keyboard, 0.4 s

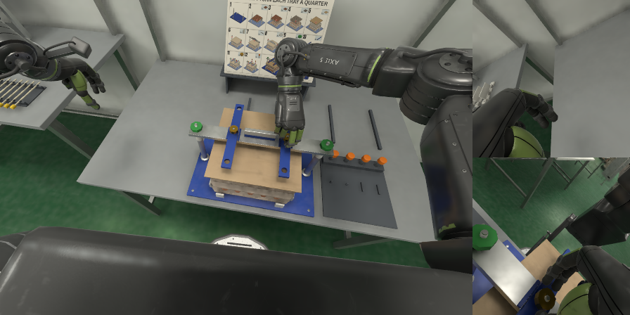R 160 458 346, 0 100 0, 8 0 -100, 32, tips 14 23 125, 24 70 126, 6 70 125, -10 41 61, -22 40 55. L -388 360 407, 0 100 0, 24 0 -97, 51, tips 15 -14 124, 24 -80 125, 6 -80 125, -10 -40 66, -21 -39 60. Base. Camera 1414, 0 86 51, 100 0 0

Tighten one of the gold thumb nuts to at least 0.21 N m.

R> d1 r8 q47 x1 ring 0 0 1 little 1 -1 3 L> x1
